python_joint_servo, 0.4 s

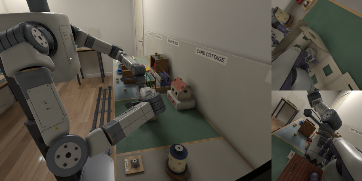R joints 19 35 -31 99 103 -63 -71, 451 -70 104, 2 54 -84, 3 84 54, 27, tips 16 18 107, 16 76 107, 6 43 74, -10 40 66, -21 39 59. L joints 58 29 -87 97 68 -50 -28, 456 3 21, 11 11 -99, 3 99 11, 50, tips 15 -2 125, 15 -91 125, 6 -44 74, -10 -40 66, -21 -39 60. Torso joints 802. Base. Camera 336 -685 504, 11 88 -47, 99 -15 -5
right.servo_j([0.328, 0.613, -0.533, 1.719, 1.792, -1.102, -1.238])
right.gripper.move(0.027)
right.move_thumb(0.016, 0.018, 0.107)
right.move_index(0.016, 0.076, 0.107)
right.move_middle(0.006, 0.043, 0.074)
right.move_ring(-0.010, 0.040, 0.066)
right.move_little(-0.021, 0.039, 0.059)
left.servo_j([1.004, 0.511, -1.527, 1.693, 1.194, -0.875, -0.486])
left.gripper.move(0.050)
left.move_thumb(0.015, -0.002, 0.125)
left.move_index(0.015, -0.091, 0.125)
left.move_middle(0.006, -0.044, 0.074)
left.move_ring(-0.010, -0.040, 0.066)
left.move_little(-0.021, -0.039, 0.060)
torso.move(0.802)
base.move(0.000, 0.000, 0.000)

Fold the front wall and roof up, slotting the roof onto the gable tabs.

right.servo_j([0.327, 0.591, -0.536, 1.691, 1.799, -1.099, -1.260])
right.gripper.move(0.026)
right.move_thumb(0.016, 0.018, 0.106)
left.servo_j([1.004, 0.496, -1.538, 1.671, 1.183, -0.888, -0.479])
left.gripper.move(0.053)
left.move_thumb(0.015, -0.002, 0.124)
left.move_index(0.016, -0.097, 0.124)
left.move_ring(-0.010, -0.040, 0.065)
left.move_little(-0.022, -0.039, 0.059)
